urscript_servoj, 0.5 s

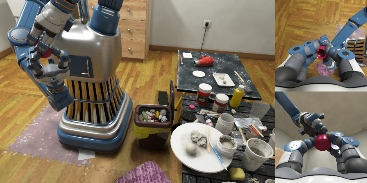R joints 6 112 49 53 -93 -106 65, 528 122 537, 19 13 97, 58 -82 0, 23, tips 0 -23 114, 17 22 116, -17 24 117. L joints 16 28 16 95 14 49 2, 534 123 578, 19 -60 -78, -97 -25 -4, 13, tips 0 19 116, 15 -13 115, -15 -20 117. Torso joints 13. Camera 984 480 777, -80 -14 -59, -18 98 1
servoj([0.1007, 1.9604, 0.8591, 0.9284, -1.6151, -1.8565, 1.1429]) # right
rq_move(203) # right
set_thumb([0.000, -0.023, 0.114]) # right
set_index([0.017, 0.022, 0.116]) # right
set_middle([-0.017, 0.024, 0.117]) # right
servoj([0.2709, 0.4841, 0.2821, 1.6520, 0.2409, 0.8474, 0.0271]) # left
rq_move(227) # left
set_thumb([0.000, 0.019, 0.116]) # left
set_index([0.015, -0.013, 0.115]) # left
set_middle([-0.015, -0.020, 0.117]) # left
set_torso([0.013])

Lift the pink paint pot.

rq_move(242) # right
set_thumb([0.000, -0.006, 0.104]) # right
set_index([0.015, 0.009, 0.109]) # right
set_middle([-0.015, 0.007, 0.109]) # right
servoj([0.2708, 0.4831, 0.2822, 1.6518, 0.2411, 0.8488, 0.0271]) # left
rq_move(255) # left
set_thumb([-0.001, 0.015, 0.114]) # left
set_index([0.015, -0.012, 0.115]) # left
set_middle([-0.012, -0.013, 0.115]) # left
